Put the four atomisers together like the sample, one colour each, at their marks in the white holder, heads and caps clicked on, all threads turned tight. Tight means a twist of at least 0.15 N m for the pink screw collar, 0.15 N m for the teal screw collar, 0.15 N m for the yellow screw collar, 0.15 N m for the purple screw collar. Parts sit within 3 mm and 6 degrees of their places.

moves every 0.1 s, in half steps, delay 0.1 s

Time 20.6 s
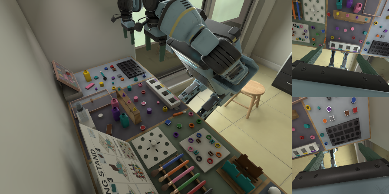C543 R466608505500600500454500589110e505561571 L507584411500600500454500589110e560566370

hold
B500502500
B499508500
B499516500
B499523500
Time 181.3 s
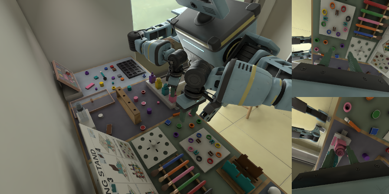C543 R533645412500600500475500403037e482592469 L539625353500600500415500448048e608569319

R500500500500384500500
R500498500500384500500
R500500500500384500500
R500500500500392500500
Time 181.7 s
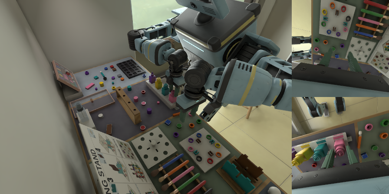C543 R533645412500600500559500419037e482591469 L539625353500600500415500448048e608569319

R500500500500432500500
R500500500500476500480
hold
hold
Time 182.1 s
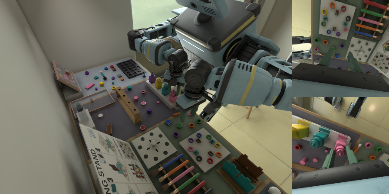C543 R533645412500600500591500459027e482591469 L539625353500600500415500448048e608569319

hold
R500500500500508500500e497494503
R500500500500548500500e497496503
R500500500500592500500
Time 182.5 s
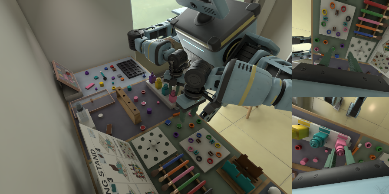C543 R533645412500600500590500457026e482590469 L538625353500600500415500448048e608569319

R501500498500612500500
R499500498500616500500
R501500498500616500500e500502500
R500500500498616499500
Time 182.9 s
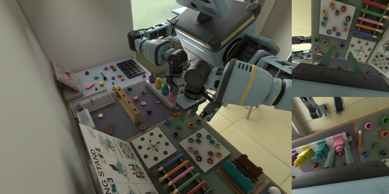C543 R533645412500600501535500406026e482592469 L539625353500600500415500448048e608569319

R500500500499616502500
R500500500500616500500
R501502498500616500500
R500502500500616500500e500502500
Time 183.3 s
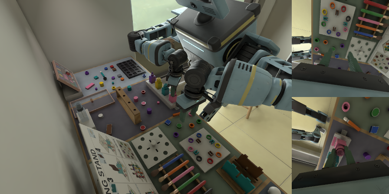C543 R533645412500600500451500413026e482593469 L539625353500600500415500448048e608569319

R500500500500616500500
R500500500500616500500
R500500500500618500500
R498500499500616500500
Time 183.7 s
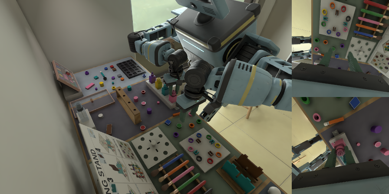C543 R533646412500600500400500492026e482595470 L539625353500600500415500448048e608569319

R498502499500616500500
R500502500500616500500e502504499
R500500500499616502500
R500500500499614502500
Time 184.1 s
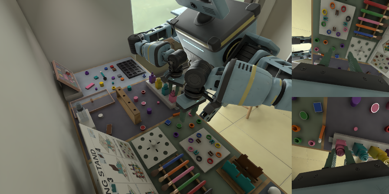C543 R533646412500600500423500564026e482597470 L539625353500600500415500448048e608569319

R499502498500616500500
R500502500500620500500
R500502500500620500500e502512501
R501502498500612500500
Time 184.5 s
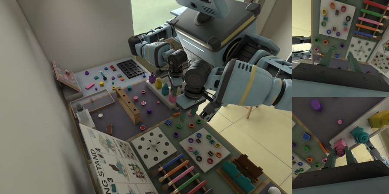C543 R533646412500600500497500600027e483599470 L538625353500600500415500448048e608569319

R501500498500572500500
R501500498498528499500
hold
hold
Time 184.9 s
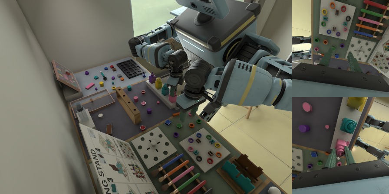C543 R533646412500600500548500588026e483601470 L539625353500600500415500448048e608569319

R501500498500500500513
hold
hold
hold
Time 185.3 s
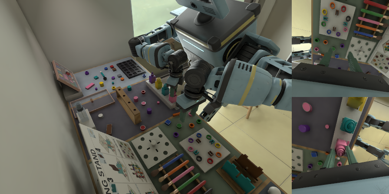C543 R533646412500600500548500588039e483601469 L538625353500600500415500448048e608569319

R499498502
R499482502
R500464500
R500456500e495456497
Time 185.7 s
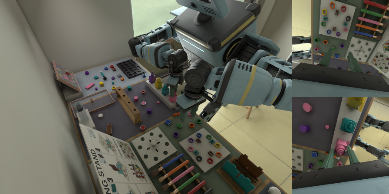C543 R533643412500600500549500587039e483599469 L538625353500600500415500448048e608569319

R493456504e491442504
R466462518501496502500e478454527
R438472533503490505500e468454550
R411492549502486507500e460458574
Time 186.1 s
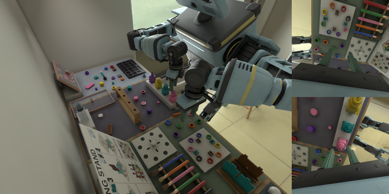C543 R530635413499600500548500588039e481590471 L539625353500600500415500448048e608569319

R394506557504484507500e457474592
R389514560504484507500
R389516560504484509500
R389516560504484509500
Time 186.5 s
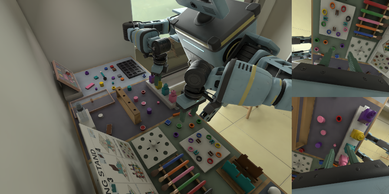C543 R509635425494600502537500593039e472585490 L538625353500600500415500448048e608569319

R389516560504484509500
R389516560503484511500
R389516560501484511500e496498588
R387514559502484509500e500496587
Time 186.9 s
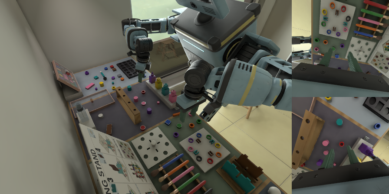C543 R485639438486599504526500597039e469587510 L538625353500600500415500448048e608569319

R387514559502484509500e505500578
R390514558501482511500
R390514558501482511500
R390514558501484511500
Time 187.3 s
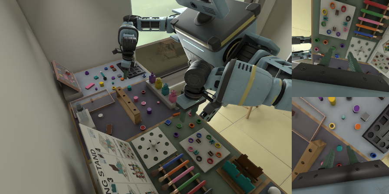C543 R460642452479598502513500599039e470587528 L539625353500600500415500448048e608569319

R389516560501484511500
R390516558499484510500
R390514558499484510500
R390514558499484510500
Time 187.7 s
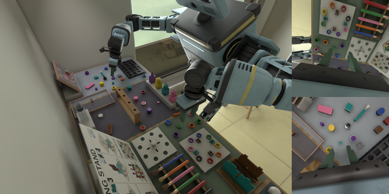C543 R436645465472596500501500600039e473589539 L538625353500600500415500448048e608569319

R390514558499482510500
R388514558499482512500e505504514
R388514558497484512500e501504504
R391514554497484510500e496508491
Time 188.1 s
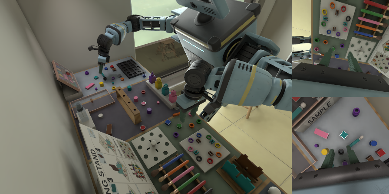C543 R412649478465594496488500599039e474591544 L539625353500600500415500448048e608569319

R393514553497484510500e493512480
R396514551497484510500
R405516548497486510500
R437524527498490508500
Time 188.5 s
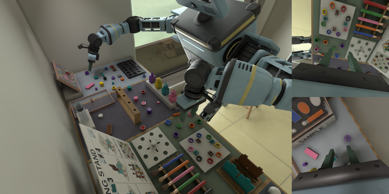C543 R388652491460591490476500597039e473593540 L538625353500600500415500448048e608569319

R471526509
R490516499499498502500
hold
hold
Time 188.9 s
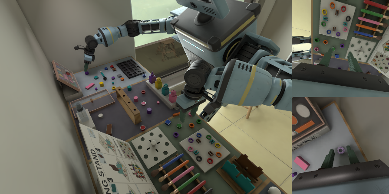C543 R379656495458590488472500596039e472597535 L538625353500600500415500448048e608569319

hold
hold
R501516496
R503532497
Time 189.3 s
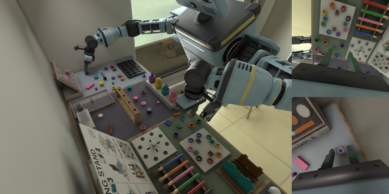C543 R379656495458590488471500596039e472597535 L538625353500600500415500448048e608569319

R503540497
R501534498
R501520498
R500506500
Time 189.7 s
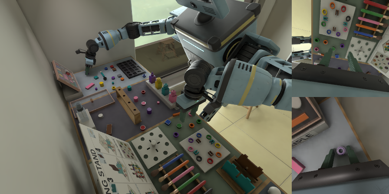C543 R380664495458590488471500596039e472601533 L538625353500600500415500448048e608569319

hold
R500500500500500500481
hold
hold
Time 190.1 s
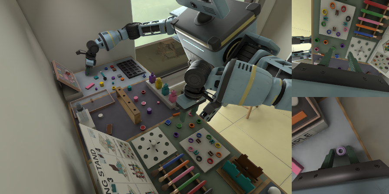C543 R380664494458590488471500596035e472601533 L539625353500600500415500448048e608569319

hold
hold
hold
R502486499500498500490
R510474494500492500500
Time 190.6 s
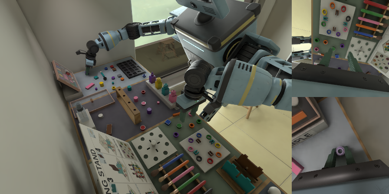C543 R380664494458590488471500596026e472601533 L538625353500600500415500448048e608569319

R534468480500476500500
R562470462500456500500e514480557
R581470453500444500500e514482557
R588474449499438498500e518488550
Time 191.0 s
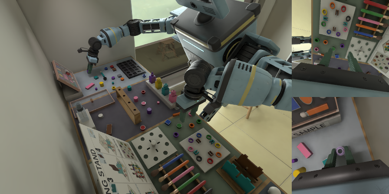C543 R392657487463590476445499584026e475597544 L539625353500600500415500448048e608569319

R590474447499436498500e515490539
R592474450500434500500
R593472452500434500500
R597474453500434500500
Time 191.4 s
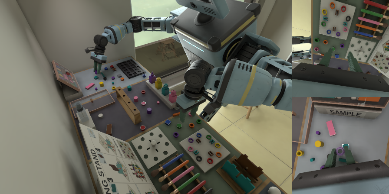C543 R409652477476590463416499554026e477595550 L538625353500600500415500448048e608569319

R597474455500434500500
R597474461501436498500
R600474464501434498500e501488504
R599474468498434499500
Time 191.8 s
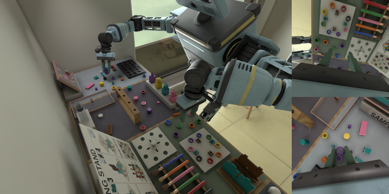C543 R430646468496590457400499508026e479595553 L538625353500600500415500448048e608569319

R599472470498436499500
R600472474501436498500
R601474479501434498500
R602474483500436500500
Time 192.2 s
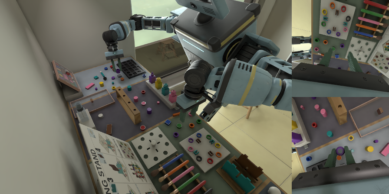C543 R452640462517590460408500460026e479593553 L538625353500600500415500448048e608569319

R601474485500436500500e490490481
R600474489500436500500e489488479
R601474493501436498500e488492474
R600474495501438498500e486494467
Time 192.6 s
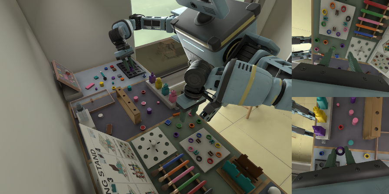C543 R477634459536590475443499418026e476591548 L539625353500600500415500448048e608569319

R599474495500438500500
R598480497500438500500
R591490499500440500500
R581506498501448498500
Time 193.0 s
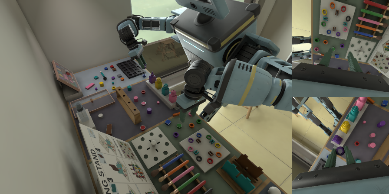C543 R495629458542590491480499402026e473590541 L539625353500600500415500448048e608570319

R554520500501466498500
R525530500500484500500e498508485
R508524500500494500500
hold
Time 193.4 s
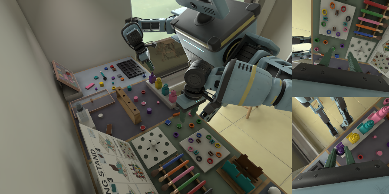C543 R505634458544590501503500400026e471592534 L538625353500600500415500448048e608569319

hold
hold
hold
R501506498
R501514496
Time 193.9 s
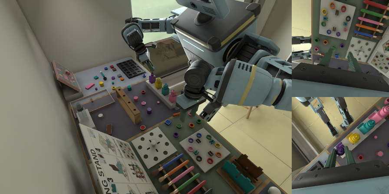C543 R505635458544590501503500400026e471593534 L539625353500600500415500448048e608569319

R501522496
R501526498
R500524500
R500520500
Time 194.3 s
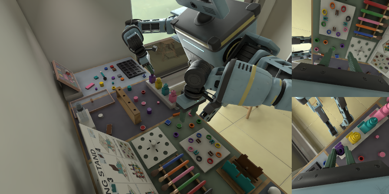C543 R506639458544590501503500400026e471595533 L538625353500600500415500448048e608569319

R500518500
R500516500
R500510500
hold
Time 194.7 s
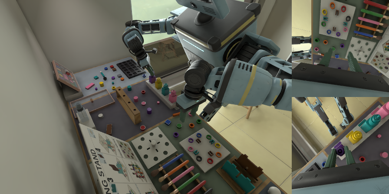C543 R506642458544590501503500400026e472597533 L539625353500600500415500448048e608569319

hold
R500506500
R500502500500500500511
hold
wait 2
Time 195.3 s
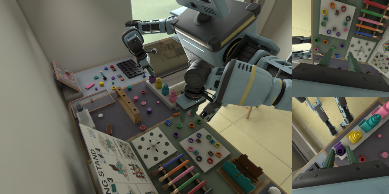C543 R505642457544590501503500400037e472597533 L538625353500600500415500448048e608569319

R500500500499494504500
R498502501495464519500
R498502501490434537500e489474454
R498502499484422545500
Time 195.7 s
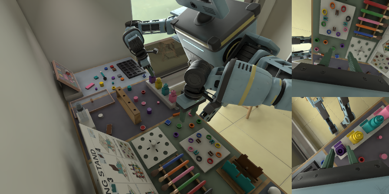C543 R505643458538592505514499401037e471596531 L538625353500600500415500448048e608569319

R496502499481418542500
R496502499479418532500
R498502499480418520500
R498502499489418510500e499494510
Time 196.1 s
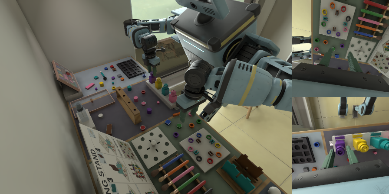C543 R505643457505600504569500427037e470593525 L539625353500600500415500448048e608570319

R500500500497418503500
R501498498500416500500
R500500500501422498500
R500502500500452500500
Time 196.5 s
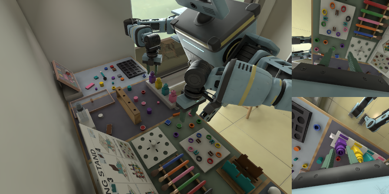C543 R505643457499600500598501482037e470592526 L539625353500600500415500448048e608570319

R500500500500484500500
hold
hold
hold
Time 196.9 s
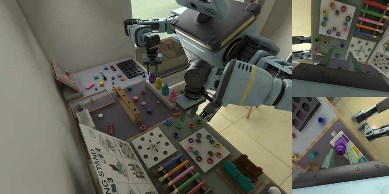C543 R505643457500600500600500503037e470592526 L539625353500600500415500448048e608570319

R502500501
R504500499500500500483
hold
hold
hold
